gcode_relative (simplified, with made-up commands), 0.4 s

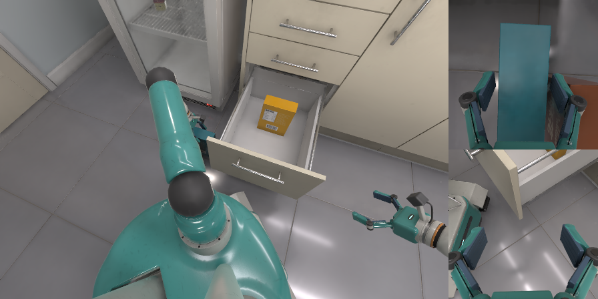R 527 -3 454, -17 72 -67, 98 22 -1, 96. L 186 605 191, 33 -33 -88, -70 -71 0, 75. Camera 86 59 1034, 19 43 -88, 92 -40 0

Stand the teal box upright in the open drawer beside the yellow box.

T2 G91 G1 X0.0 Y0.0 Z-12.6
